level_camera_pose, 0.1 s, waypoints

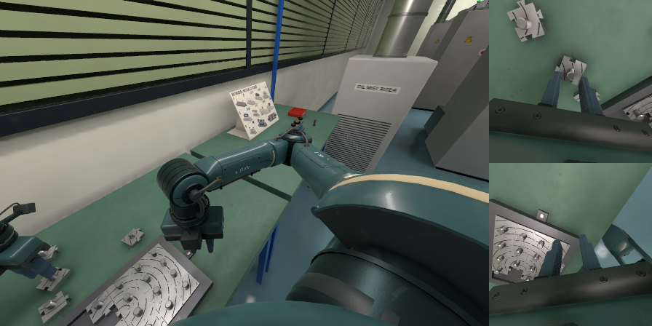R -100 386 192, -1 100 1, 100 1 5, 28. L -486 439 159, 0 100 0, 100 0 1, 28. Base. Camera 495, 0 59 81, 100 0 0
R475596298499600501600501505028 L379610290500600500600500501028 B500500500

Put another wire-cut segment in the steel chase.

R479596300500600500600500506028 L378610290
